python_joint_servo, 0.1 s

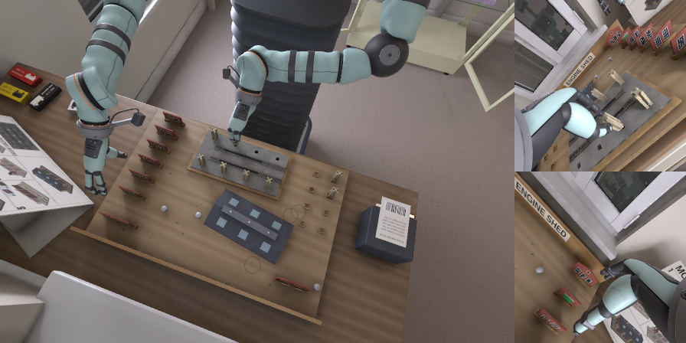R joints 44 22 -21 52 40 -61 34, 633 -247 147, 0 0 -100, 100 0 0, 81, tips 13 -10 103, 18 89 104, 3 90 105. L joints 42 14 -77 86 30 -91 116, 401 -25 83, 3 -1 -100, -100 -1 -3, 3, tips 13 -28 104, 13 -51 105, 6 -38 53. Torso joints 385. Base. Camera 770 132 758, -39 -9 -92, -33 94 4
right.servo_j([0.763, 0.381, -0.372, 0.903, 0.702, -1.056, 0.590])
right.gripper.move(0.081)
right.move_thumb(0.013, -0.010, 0.103)
right.move_index(0.018, 0.089, 0.104)
right.move_middle(0.003, 0.090, 0.105)
left.servo_j([0.729, 0.243, -1.350, 1.496, 0.519, -1.583, 2.024])
left.gripper.move(0.003)
left.move_thumb(0.013, -0.028, 0.104)
left.move_index(0.013, -0.051, 0.105)
left.move_middle(0.006, -0.038, 0.053)
torso.move(0.385)
base.move(0.000, 0.000, 0.000)

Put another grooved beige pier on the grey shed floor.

left.servo_j([0.728, 0.240, -1.353, 1.486, 0.513, -1.574, 2.023])
left.gripper.move(0.000)
left.move_thumb(0.014, -0.035, 0.102)
left.move_index(0.014, -0.044, 0.103)
